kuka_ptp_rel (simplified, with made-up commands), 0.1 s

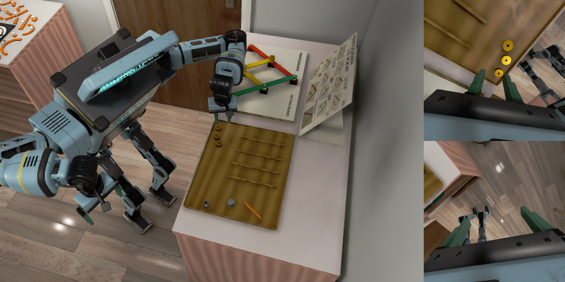R joints 19 124 31 118 126 -86 40, 395 -338 235, 0 0 -100, 0 -100 0, 110. L joints 118 59 -76 128 -85 100 21, 406 252 96, 0 0 -100, -74 -68 0, 40. Torso joints 344. Base. Camera 994 -493 1239, -39 45 -80, 78 62 -4

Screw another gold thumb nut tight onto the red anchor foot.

L: PTP_REL {A1 -0.95, A2 -3.40, A3 -0.96, A4 -1.73, A5 -1.54, A6 -0.50, A7 5.16}
